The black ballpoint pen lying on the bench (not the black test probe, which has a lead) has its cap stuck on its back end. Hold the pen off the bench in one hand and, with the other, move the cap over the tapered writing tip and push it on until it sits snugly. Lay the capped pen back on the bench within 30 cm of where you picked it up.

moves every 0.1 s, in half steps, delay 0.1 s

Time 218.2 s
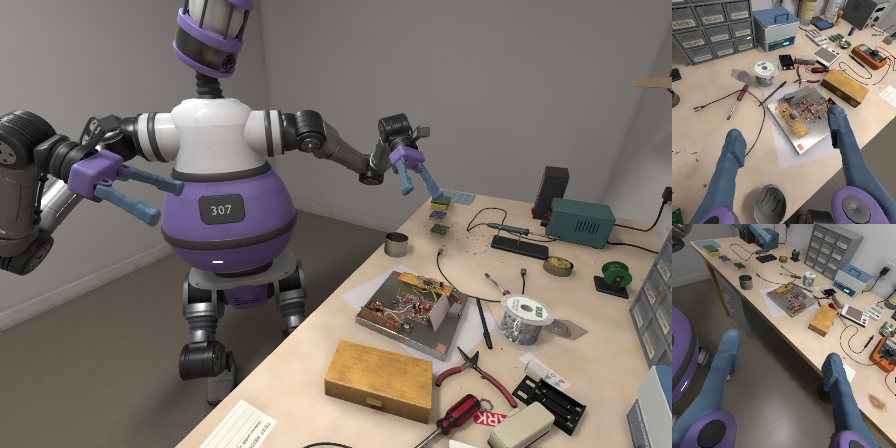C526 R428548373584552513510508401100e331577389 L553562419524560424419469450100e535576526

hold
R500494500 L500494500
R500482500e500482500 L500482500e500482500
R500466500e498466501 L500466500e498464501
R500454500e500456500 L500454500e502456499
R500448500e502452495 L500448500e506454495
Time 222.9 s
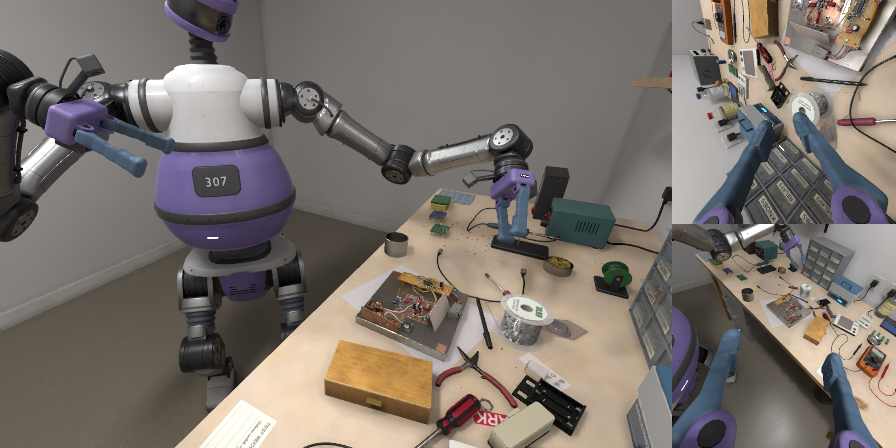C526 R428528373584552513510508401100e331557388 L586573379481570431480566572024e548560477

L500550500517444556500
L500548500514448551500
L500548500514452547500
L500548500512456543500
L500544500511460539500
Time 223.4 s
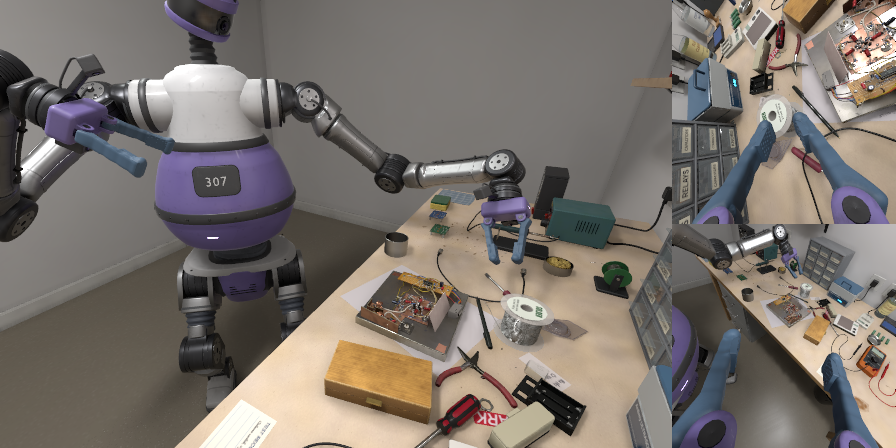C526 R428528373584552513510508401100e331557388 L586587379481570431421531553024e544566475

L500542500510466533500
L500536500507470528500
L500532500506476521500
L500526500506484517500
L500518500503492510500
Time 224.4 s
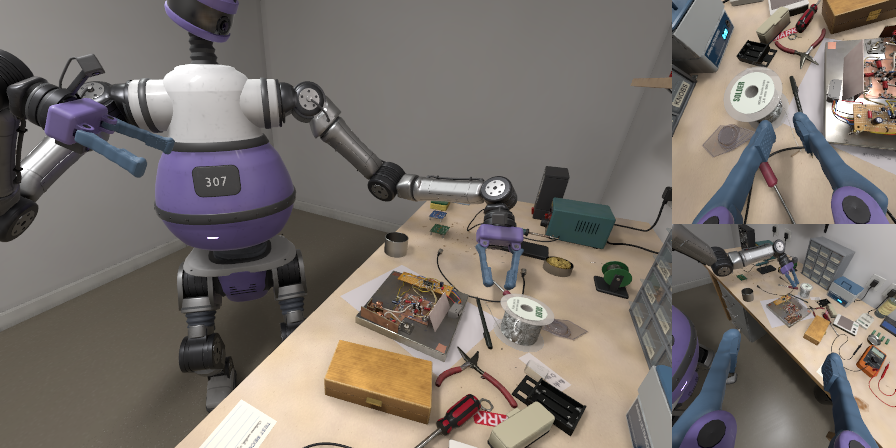C526 R428528373584552513510508401100e331557388 L586600379481569431404500527024e540570473

hold
L486534507500500500490
L470568512
L468566498
L477542480
L485528478
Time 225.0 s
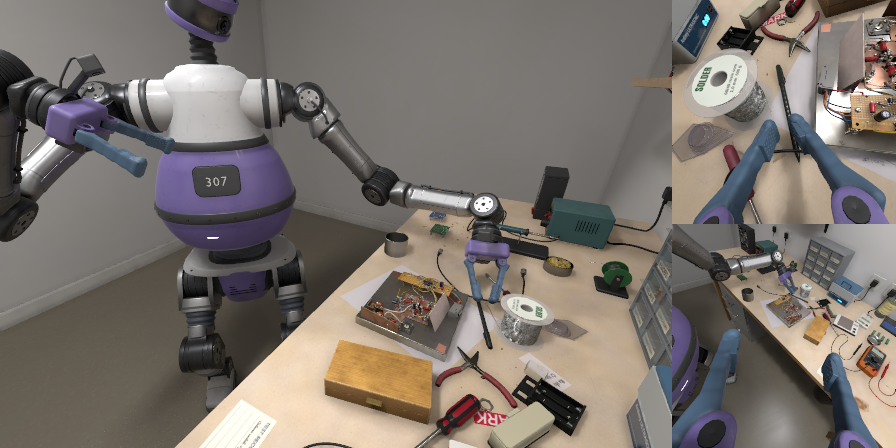C526 R428528373584552513510508401100e331557388 L580612379481569430404500527014e535575474

L492520484
L497512490
L497510495
hold
L498510496
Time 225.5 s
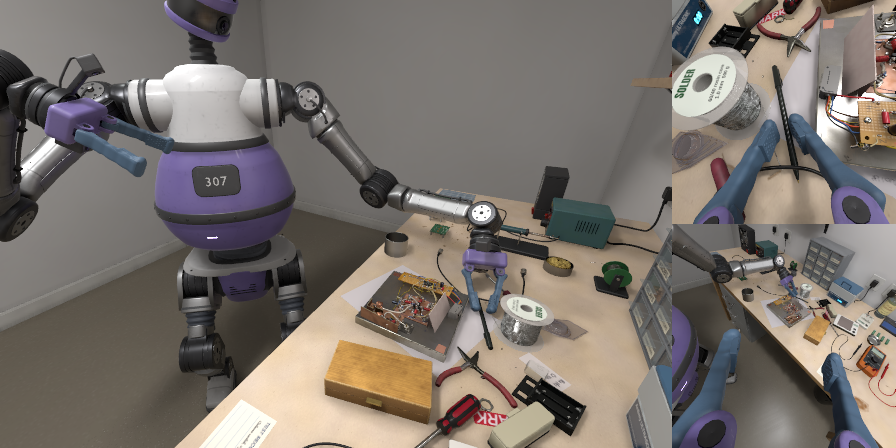C526 R428527373584552513510508401100e331557389 L579614376481569430404500527014e534576472

L499510498503498501493
hold
L499510498500500500500
L499510498
hold
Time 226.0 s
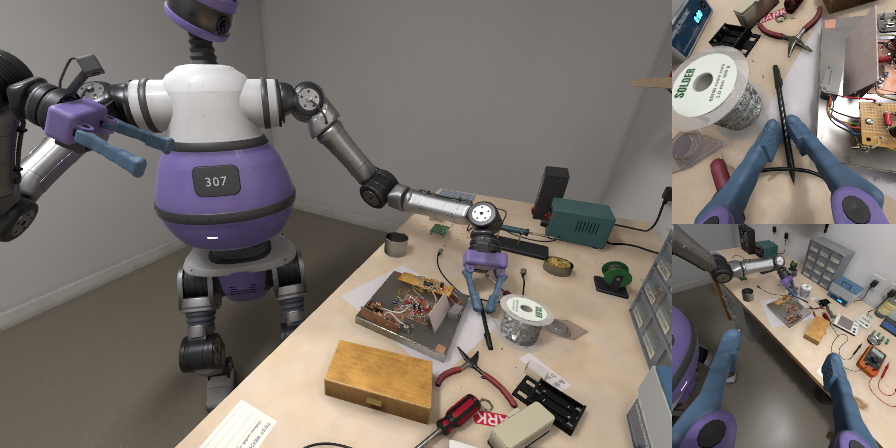C526 R428527373584552513510508401100e331557389 L579614376481569430404500526006e534576472

L497510499500500500497
hold
hold
L496502497496500502500
L495494494493500504500
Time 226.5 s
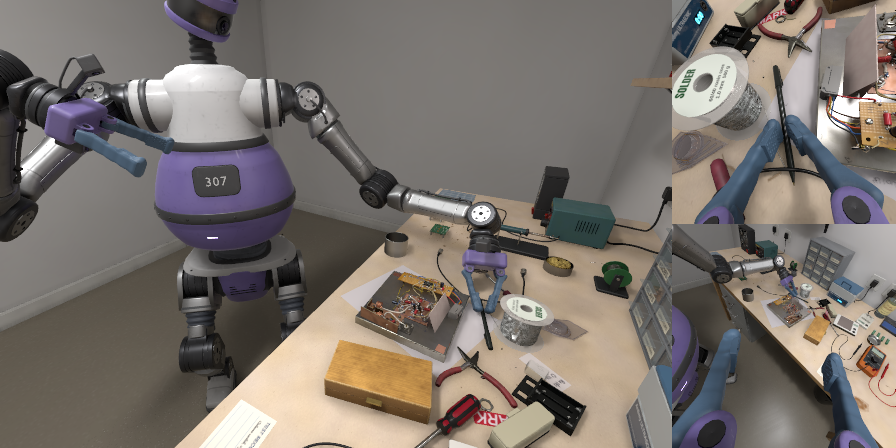C526 R428528373584552513510508401100e331557389 L579614376481568429404501526005e533576472

L489492487488500504500
L484490481488500504500
L483494479490500503500
L485494478492500502500
L488498486495500503500
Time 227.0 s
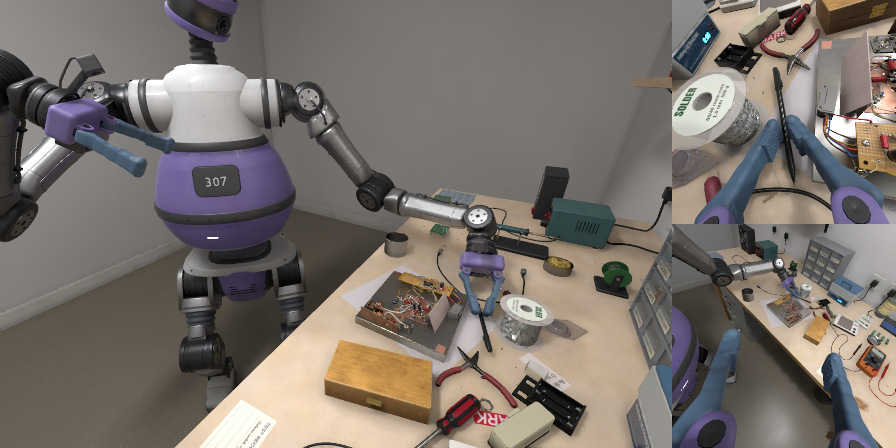C526 R428528373584552513510508401100e331557388 L575613371479561423404500526005e531578470

L491498491
hold
hold
hold
R509508491505506502460 L500488500
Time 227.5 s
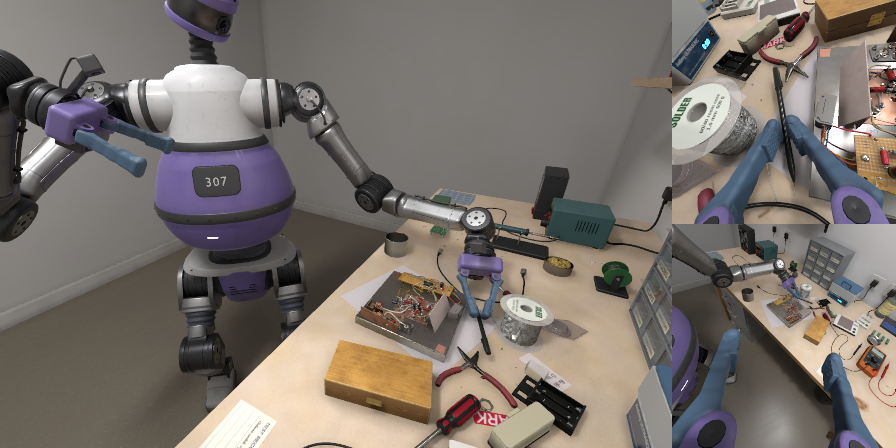C526 R428528373584552513510508401100e331557388 L574612370479560423404500526005e530579470

R518518482513514505460 L500474500
R528524475521520505460 L497460499502500499500
R532530471523524506500 L494448496504502498500
R533530468523528506460 L486438489504502496500
R533530468523528506467 L472434480504502496500
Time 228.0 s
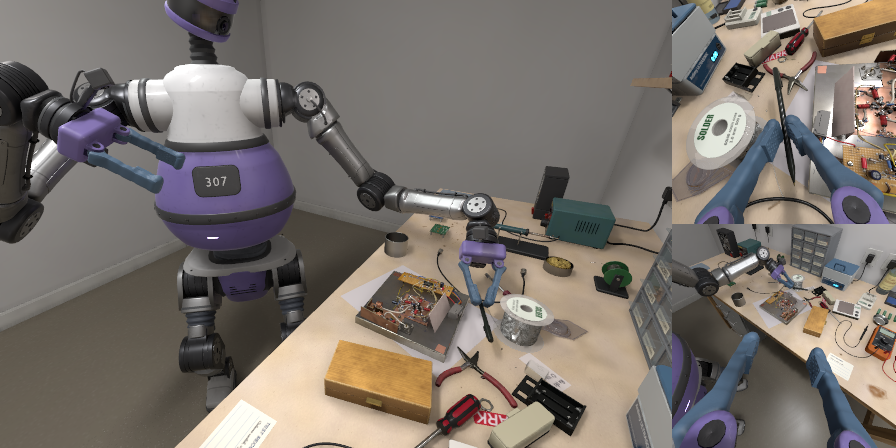C526 R436535365583555505487529405057e336558388 L572599368480562425404501527005e532577471

R531530469525528505500 L460436473502504495500
R531530469525528506500 L454442469502504495500
R532528471524528504500 L447450466502504495500
R530526470524530504500 L441458462500504496500
R528526471524530504500 L436466460500504496500
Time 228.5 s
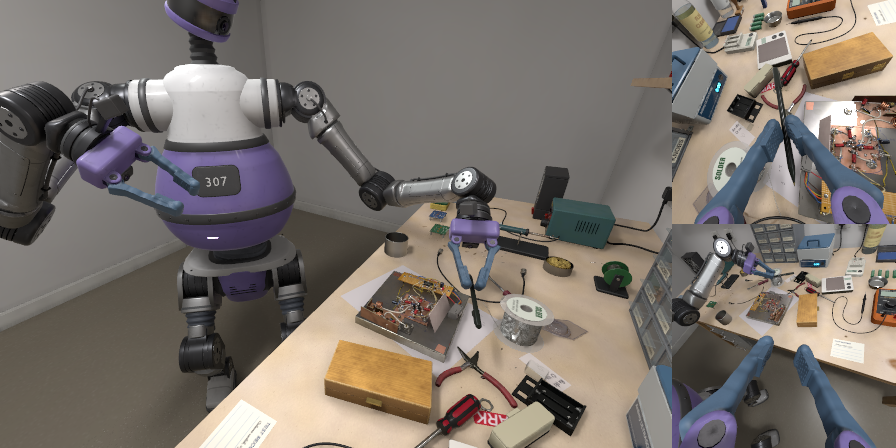C526 R445543356581559497462549422028e343559387 L557584359481565426405506530005e532576467

R529526472523528502500 L434474461500504496500
R529526472523528502500 L432480462500502496500
R527526473523530502500e533510504 L430484463500502496500
R529522472522530500500 L426488463500504496500
R529524472522530500500 L427492465500504496500e482502473
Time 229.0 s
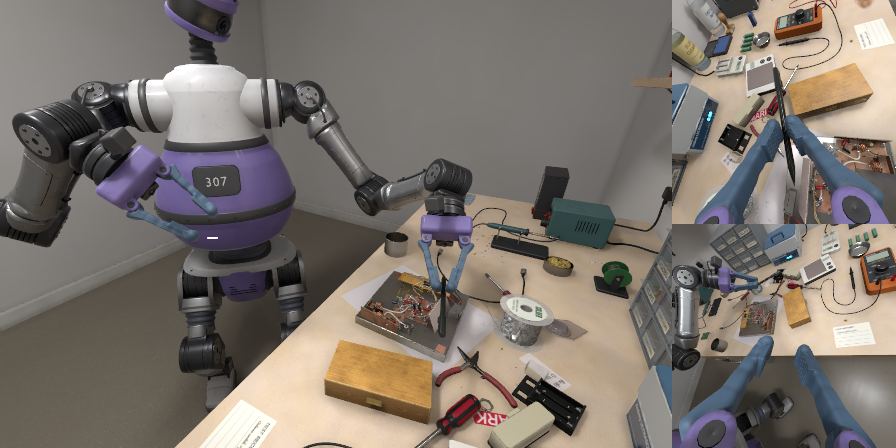C526 R452549349579561490445562445028e351561388 L540580350482566427406510533005e528578459

R528524471522530500500 L425494466500504496500e480502474
R529526472521530498500 L426494467500502496500
R531528472521530498500 L424498468500502496500
R532530471521530498500 L424498468500502496500
R534530470521530497500 L425498470500502496500
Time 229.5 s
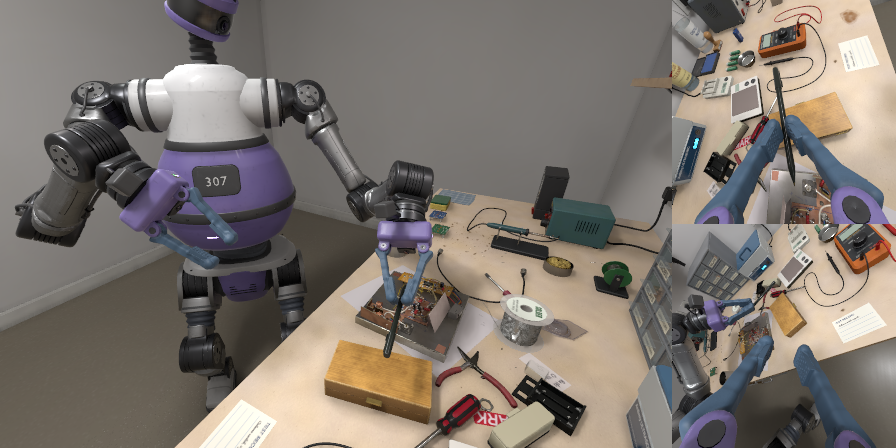C526 R461558341575564480434572480028e360562389 L517579339483567428407514535005e520579451

R539532470521530497500 L424500473500504496500
R542536468521530497500 L423500475
R546540466520532495500 L421500476499502498500e445512469
R549544464520532495500 L425498479498502496500e433514468
R549544464519530493500 L432498480500502496500e430512472
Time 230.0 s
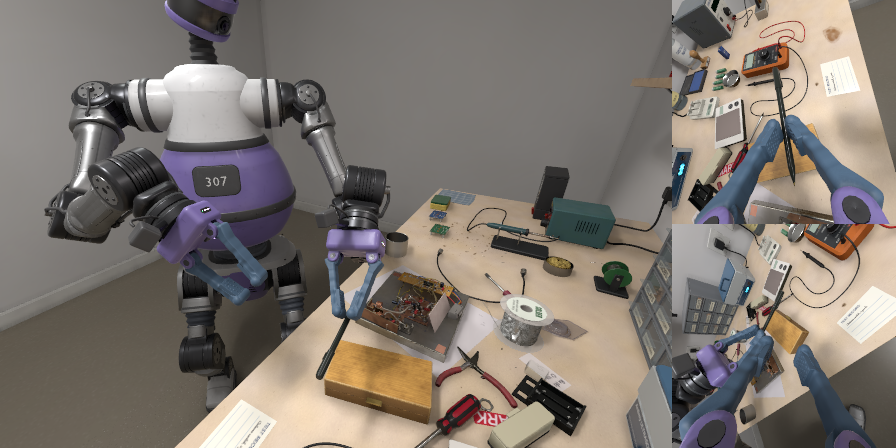C526 R474569331571565472436575515028e374561391 L496578333484567428409518537005e507582443

R543536470513522496500 L448500485e446506480
R532528480510516497500 L464502491e456504488
R520518486505510497500e512486496 L480502496e465504493
R510510493501506497500e498490492 L488502499499502498500e475504495
R502504495 L495500498
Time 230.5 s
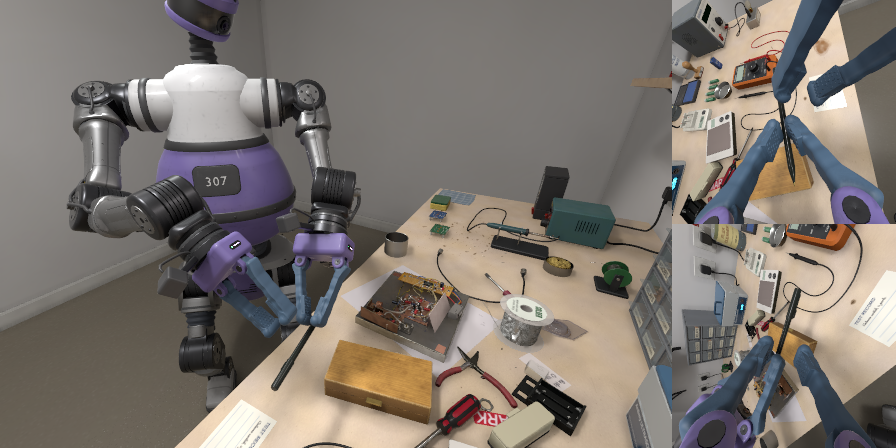C526 R480574327569565469440576527028e381558391 L489579331484568428409519538005e495583439

L497500499500500500500
R500500500500500500500
R500500500
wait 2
R513510494502498499500
R524522486504496498500
